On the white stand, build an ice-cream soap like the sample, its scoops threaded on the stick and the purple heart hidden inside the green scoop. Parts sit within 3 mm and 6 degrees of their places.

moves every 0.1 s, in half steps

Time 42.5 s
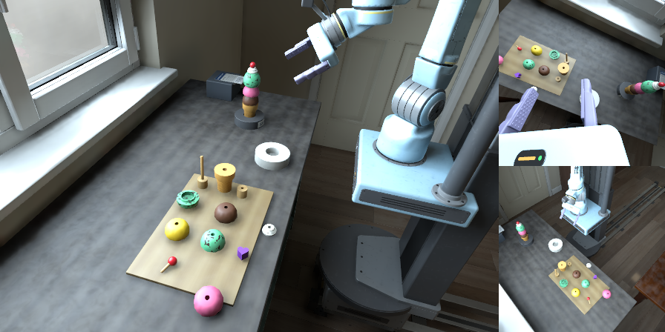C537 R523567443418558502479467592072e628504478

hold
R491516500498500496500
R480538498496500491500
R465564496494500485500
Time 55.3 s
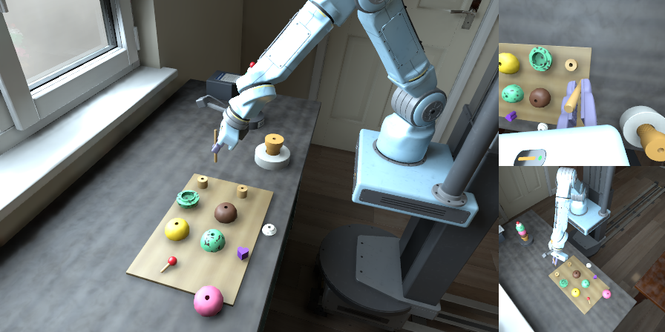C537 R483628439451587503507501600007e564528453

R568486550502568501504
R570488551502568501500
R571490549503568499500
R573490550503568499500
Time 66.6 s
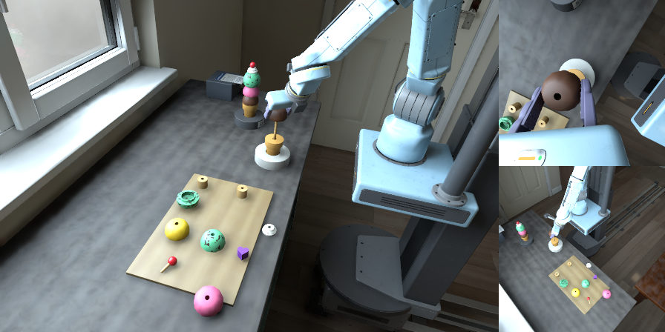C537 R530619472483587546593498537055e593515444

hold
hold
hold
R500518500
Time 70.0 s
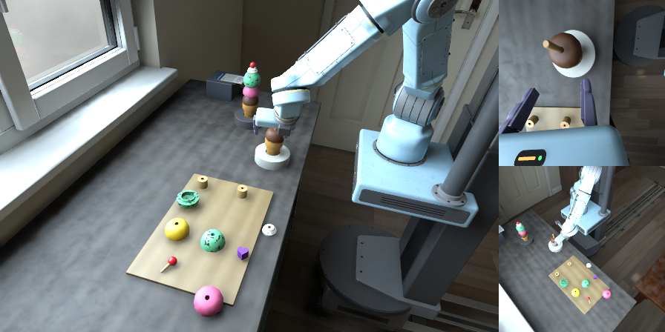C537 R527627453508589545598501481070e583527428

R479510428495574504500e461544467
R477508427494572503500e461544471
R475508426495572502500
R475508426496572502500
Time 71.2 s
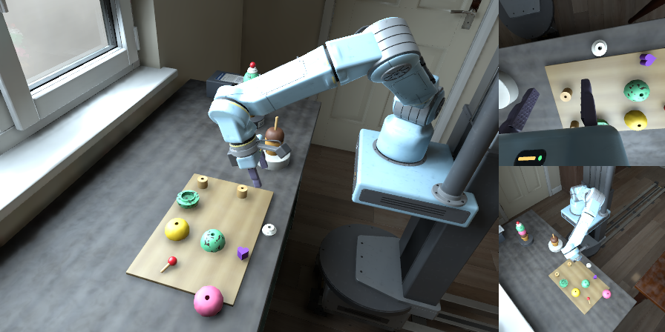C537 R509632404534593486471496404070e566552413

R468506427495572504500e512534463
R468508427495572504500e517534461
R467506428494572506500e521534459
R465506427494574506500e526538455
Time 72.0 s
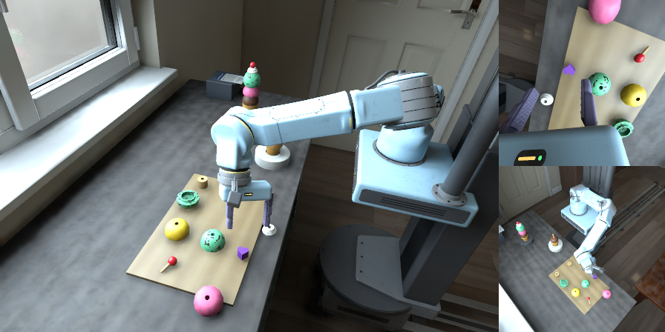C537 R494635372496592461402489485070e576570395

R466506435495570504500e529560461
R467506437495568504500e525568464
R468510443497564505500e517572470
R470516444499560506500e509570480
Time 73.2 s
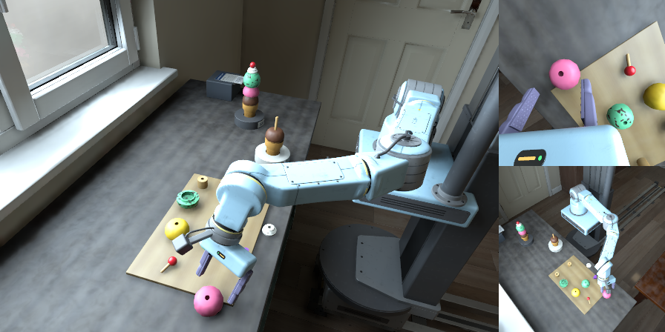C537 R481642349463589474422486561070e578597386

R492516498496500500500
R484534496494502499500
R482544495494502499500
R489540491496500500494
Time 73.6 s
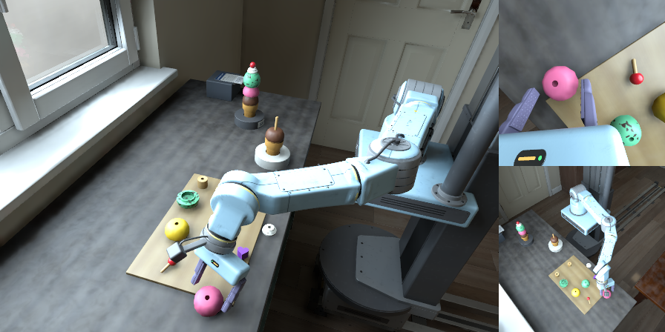C537 R478650348464588470423489562070e575600388

R497532489
R504522489
R505510491
R502502497
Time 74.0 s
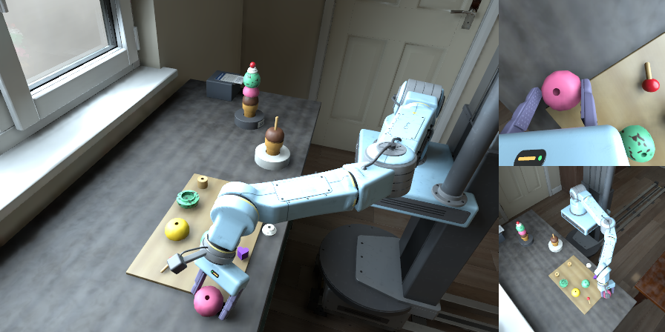C537 R478653346464588470422489562064e574603388

hold
R500500500500500500489
hold
hold
hold
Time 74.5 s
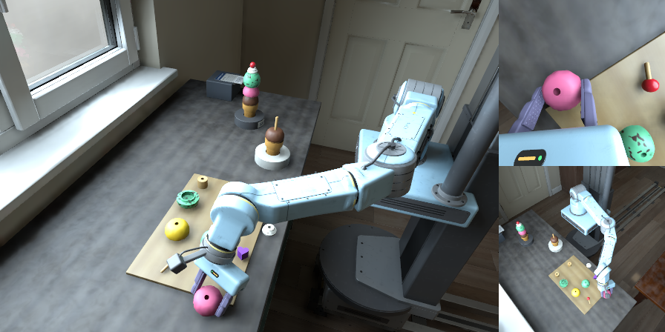C537 R478653346464588470423489562055e574603388

hold
hold
R504480509500500500497
R508460523e524474491
R518454545497498501500e542464483
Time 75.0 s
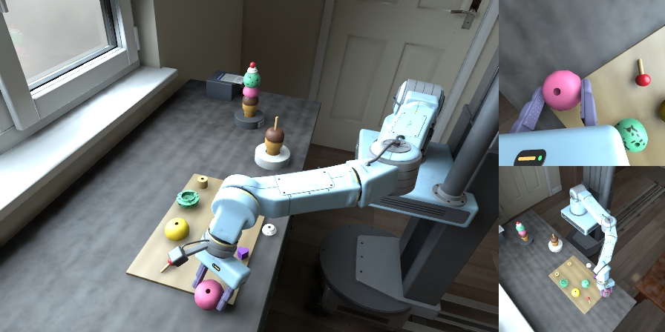C537 R479649348464588470422489562055e576600387

R526460568495498502500
R536464582495500502500
R538468591495500502500
R541470594496500500500e537442496
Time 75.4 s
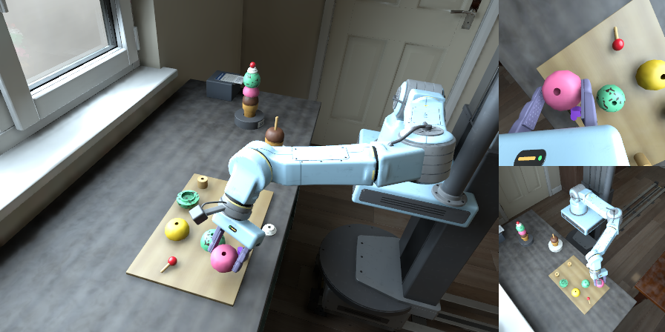C537 R487642365463586466422491562055e587588383

R540470596494500499500e529442502
R541470594493498501500e521440507
R541468594495498502500e515438513
R540468596496500500500e510436519
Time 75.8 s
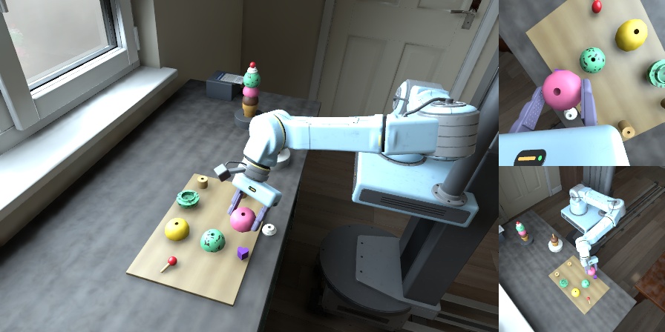C537 R496635386462584461421493561055e592575385

R540470596496500500500e502434524
R540470596495500502500e497432530
R540470596493500501500e491432536
R540470596494498499500e487432543
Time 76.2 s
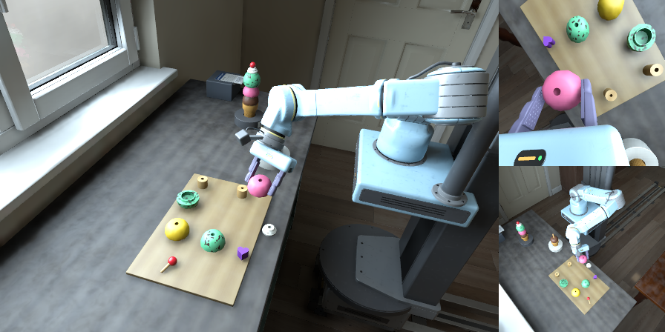C537 R505628407462582457421496561055e592560391

R540468596496498500500e483430550
R540468596495500502500e483430555
R537470597493500501500e479432562
R539470598494498499500
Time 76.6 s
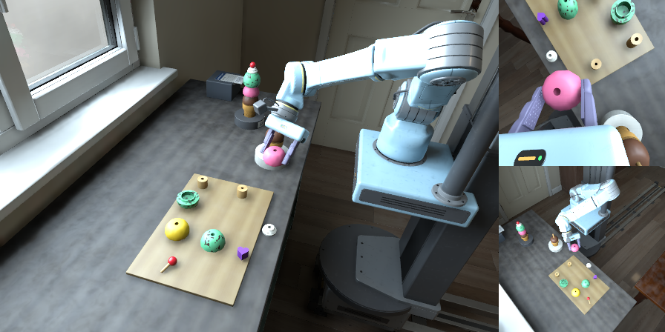C537 R514622427462579453421498561055e589545403

R539468598496498500500
R540468596495500502500
R538470591493500501500
R531476575
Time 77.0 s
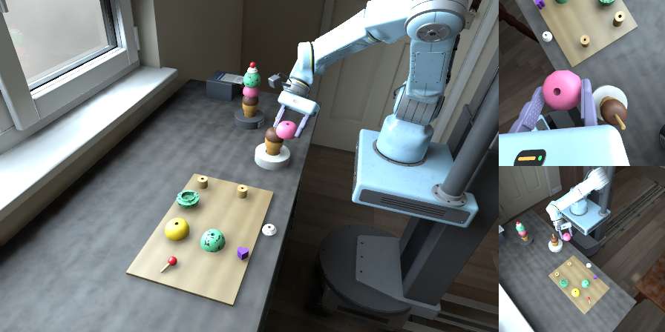C537 R523615448461576448420500560055e585530421

R521482556498500499500e491472548
R511492529
hold
hold
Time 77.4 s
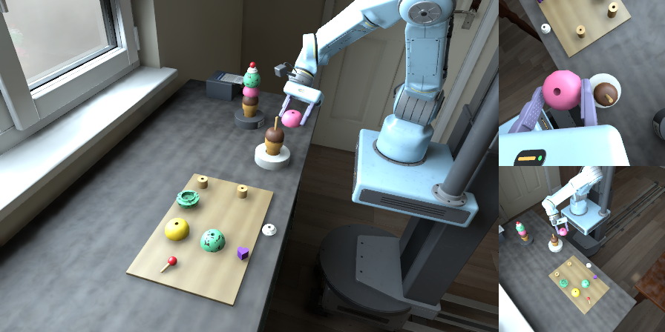C537 R526613455462576448420501560055e584527427

R500498500
R498498503
R489500519499498502500
R478504538499496502500
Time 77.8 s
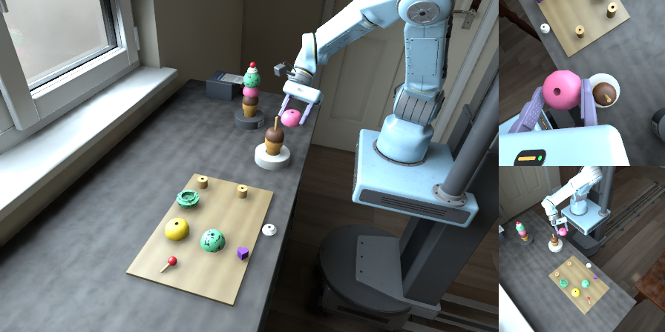C537 R525613457461576448420500559055e582526429

R471506555499496502500
R468506560499496502500
R472510553499496502500
R477516540
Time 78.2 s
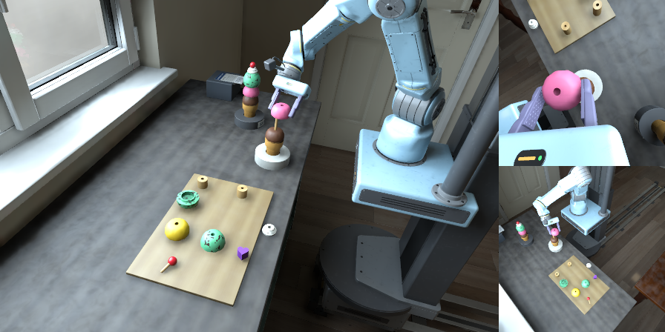C537 R519614469462575446418499557055e571528440

R488522521
R496524507
R502516501
hold
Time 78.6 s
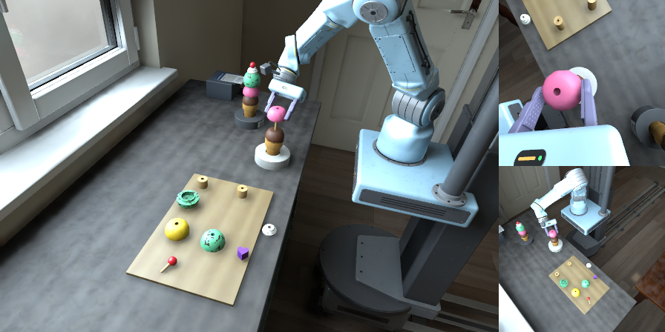C537 R517619471462575446418499557055e566531442

R500500500
hold
R500504500
R500522500e481518494
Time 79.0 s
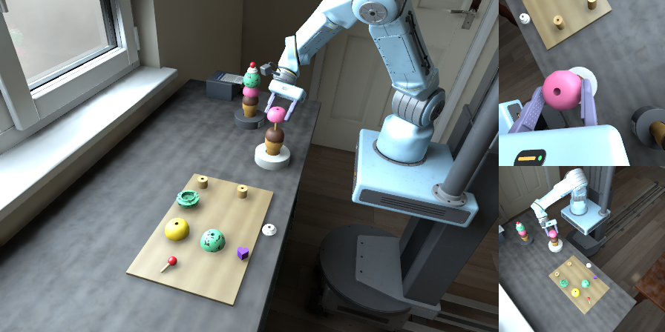C537 R517620471462575446418499557055e566531442

R498544499
R499544497
R501530498
R500514500
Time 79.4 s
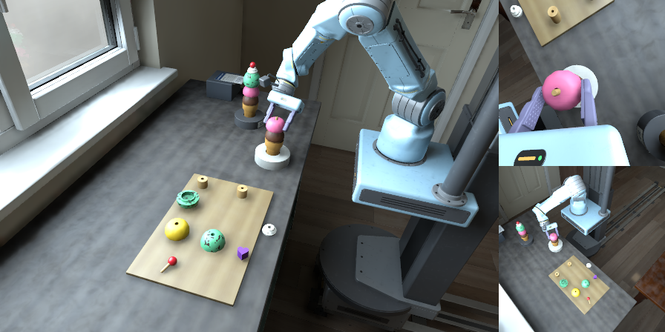C537 R517628471462575446418499557055e560537441

R500504500
hold
R500500500
R500500500500500500507
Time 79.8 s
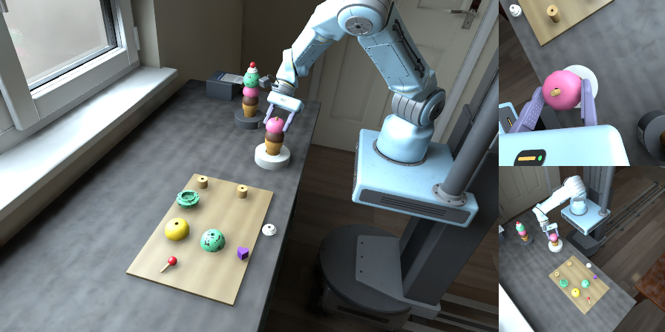C537 R517628471462575446418499557055e559537441

hold
hold
hold
R500500500500500500508
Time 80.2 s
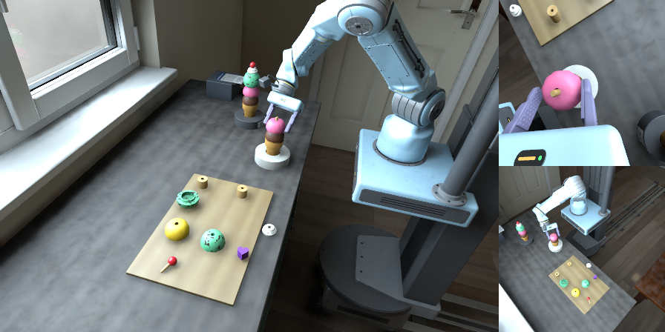C537 R517628471462575446418499557064e559537441

R496498502
R492498507
R493498505
hold
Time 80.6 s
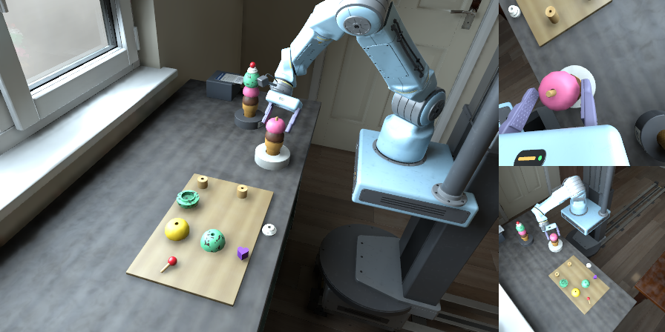C537 R516628472462575446418499557070e559537442

hold
hold
R507476511
R511456518
R490462494503508499500
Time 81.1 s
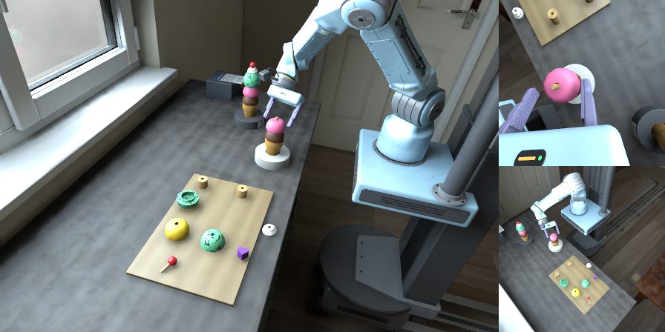C537 R517623474462575446418499557070e562533444

R458486460504516498500e517520434
R442504437503520495500
R435514433503522495500
R432520429505524496500
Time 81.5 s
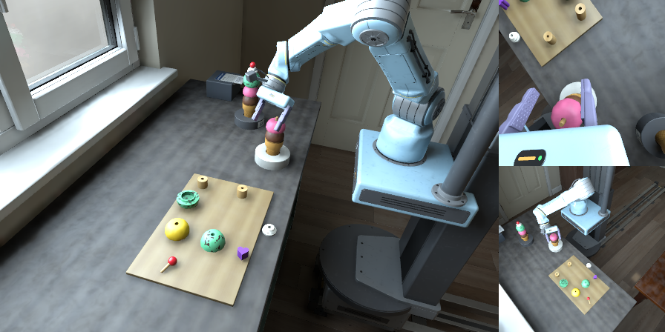C537 R506622463457577453426500568070e564541427

R431524427505524496500
R433524428505522496500e508580417
R433524428505522496500e508584424
R433524428505522496500e509580436
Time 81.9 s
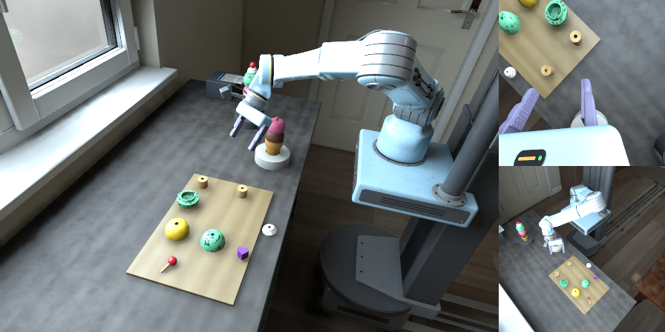C537 R491627447454581464439501579070e566557409

R433524428503522495500e506578446
R433526428503522495500e502578455
R432528429505522496500e499578465
R435534433504520498500e494576474
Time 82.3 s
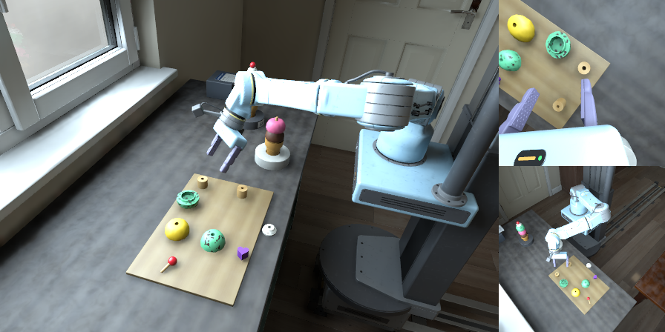C537 R476632432452584474453501589070e567574399

R439538438502518497500e488572484
R453540457502514497500
R471534479
R486520492
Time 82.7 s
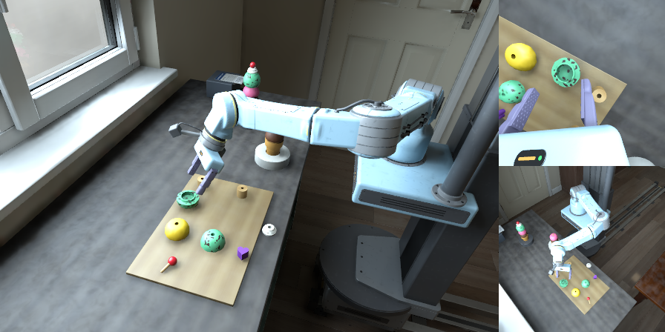C537 R466640422452586480463500593070e564587397

hold
hold
hold
R491518500
